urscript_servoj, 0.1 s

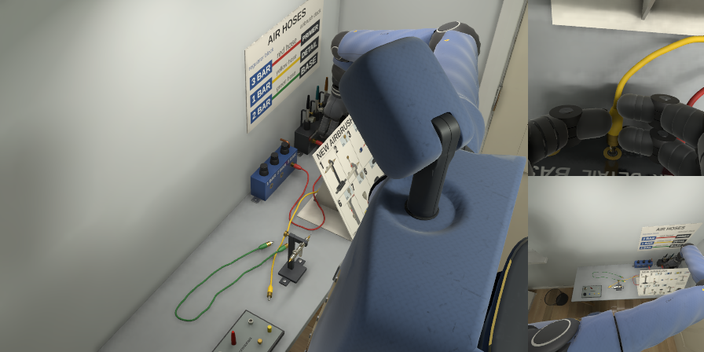R joints 34 82 -61 61 -59 8 -14, 500 -1002 42, 7 -1 -100, 12 99 0, 4, tips 0 -15 159, 15 10 161, -15 13 161. Torso joints 870. Base. Camera -10 582 1391, 32 -66 -68, -90 -43 -1
servoj([0.5935, 1.4311, -1.0688, 1.0612, -1.0276, 0.1326, -0.2429])
rq_move(248)
set_thumb([0.000, -0.015, 0.159])
set_index([0.015, 0.010, 0.161])
set_middle([-0.015, 0.013, 0.161])
set_torso([0.870])
set_base([0.000, 0.000, 0.0000])

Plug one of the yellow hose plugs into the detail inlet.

servoj([0.6048, 1.4216, -1.0662, 1.0471, -1.0388, 0.1266, -0.2529])
rq_move(255)
set_thumb([0.000, 0.004, 0.146])
set_index([0.015, -0.005, 0.150])
set_middle([-0.015, -0.005, 0.151])
